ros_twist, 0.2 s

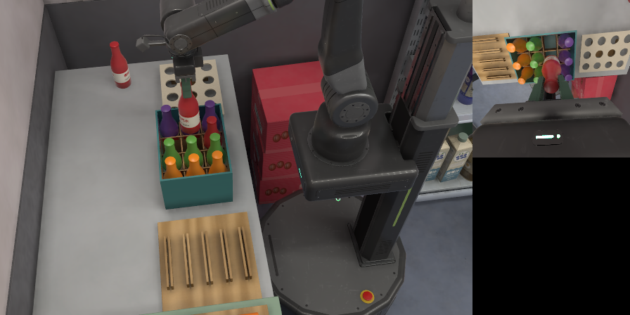R 451 -73 292, 0 0 -100, 1 -100 0, 27. Base. Camera 453 873 1238, -8 -60 -79, -99 14 0

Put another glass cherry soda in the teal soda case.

twist: {linear: {x: 0.001, y: 0.004, z: -0.083}, angular: {x: 0.00, y: 0.00, z: 0.00}}
gripper: {position: 0.000}
cmd_vel: {linear: {x: 0.000, y: 0.000}, angular: {z: 0.00}}
